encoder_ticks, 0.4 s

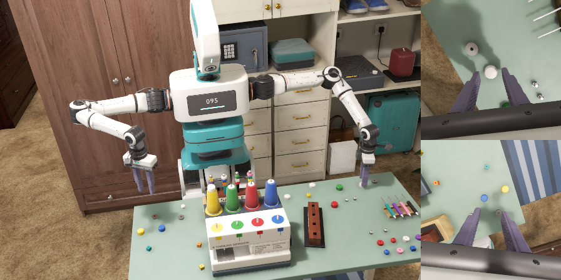R joints 119 76 -120 130 -86 84 -97, 336 -313 231, 0 0 -100, -50 -86 0, 44. L joints 89 99 -126 80 -83 54 -127, 239 658 36, 0 0 -100, 96 -27 0, 46. Torso joints 396. Base. Camera 1663 -105 1270, -84 5 -54, 11 99 -9
3401,2908,687,3527,1073,3008,940,44,3056,3170,619,2958,1109,2658,608,46,396,0,0,2048

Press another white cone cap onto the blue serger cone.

3401,2907,687,3527,1073,3008,941,44,3035,3135,578,2931,1152,2603,595,46,396,0,0,2048
